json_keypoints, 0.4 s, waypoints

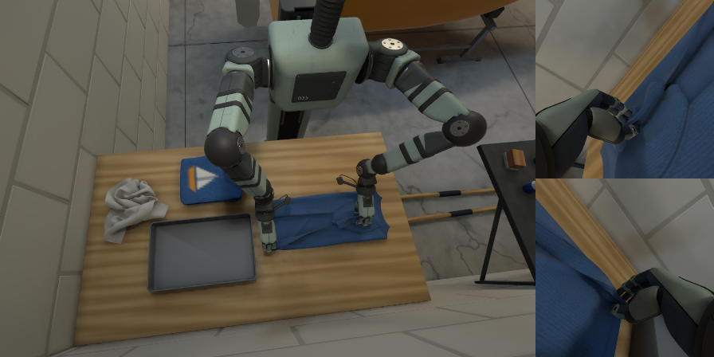R 528 -173 27, 26 0 -97, 97 0 26, 18, tips 12 24 105, 18 55 105, 3 54 105, -10 54 102. L 477 159 31, 26 -1 -97, -97 0 -26, 14, tips 13 -25 105, 18 -52 105, 3 -52 105, -11 -52 102. Base. Camera 636 -225 982, -35 7 -94, 11 99 3
{"right": {"points": [497.4, -173.4, 142.5, 510.1, -172.9, 21.7, 546.5, -173.0, 31.4], "thumb": [12.5, 23.9, 104.6], "index": [17.7, 54.6, 105.3], "middle": [3.0, 54.0, 105.1], "ring": [-10.5, 54.0, 102.3]}, "left": {"points": [445.8, 160.3, 147.0, 460.2, 158.9, 26.6, 493.2, 158.8, 35.4], "thumb": [12.8, -25.3, 104.6], "index": [17.5, -52.0, 104.9], "middle": [3.2, -52.3, 104.9], "ring": [-10.7, -52.1, 102.4]}, "base": [0.0, 0.0, 0.000]}

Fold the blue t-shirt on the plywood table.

{"right": {"points": [500.7, -172.2, 144.2, 500.1, -171.9, 21.9, 546.4, -172.0, 30.7], "thumb": [12.6, 17.9, 104.6], "index": [17.7, 60.5, 105.3], "middle": [3.3, 60.8, 105.3], "ring": [-10.5, 60.6, 102.4]}, "left": {"points": [450.2, 160.6, 150.2, 449.6, 158.7, 28.1, 494.1, 158.6, 36.3], "thumb": [12.8, -18.5, 104.4], "index": [17.5, -59.5, 105.1], "middle": [3.2, -59.7, 105.0], "ring": [-10.7, -60.2, 102.4]}, "base": [0.0, 0.1, 0.000]}
